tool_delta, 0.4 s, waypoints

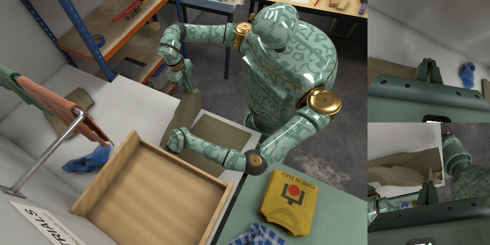R -65 717 615, 27 95 -16, 53 -1 85, 3. L -237 858 274, -63 57 -54, -77 -34 54, 8. Base. Camera 999, -11 85 52, 99 12 0

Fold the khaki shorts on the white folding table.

R526501505500500500499 L498505502500500500499 B500500500
